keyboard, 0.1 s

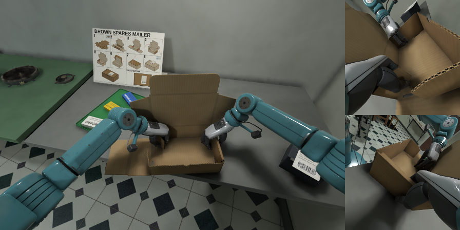R 163 562 391, 7 100 0, -100 7 -6, 3, tips 17 38 123, 22 56 124, 5 56 122. L -47 560 399, 4 100 5, -92 5 -40, 0, tips 18 -39 124, 21 -55 125, 5 -51 124. Base. Head 0 45. Camera 1378, 0 70 71, 100 0 0

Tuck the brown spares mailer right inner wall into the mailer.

R> x3 thumb -1 -6 3 index 0 3 2 middle 1 2 1 L> d1 r2 thumb 0 2 0 index 0 -1 -1 middle 1 -2 0
